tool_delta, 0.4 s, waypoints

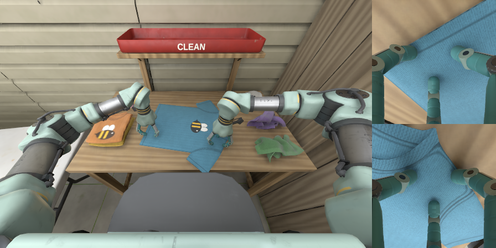R 162 524 354, 0 100 0, -17 0 -99, 50, tips 0 -33 147, 29 16 147, -28 16 146. L -186 524 413, 0 100 0, 17 0 99, 49, tips 0 33 147, 28 -17 147, -28 -17 147. Base. Head 0 48. Camera 540, 0 75 67, 100 0 0

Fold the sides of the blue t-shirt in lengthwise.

R500500503500500500457t500518494i478488491m521488491 L500501504500500500455t500483495i478513491m522513491 B500500500
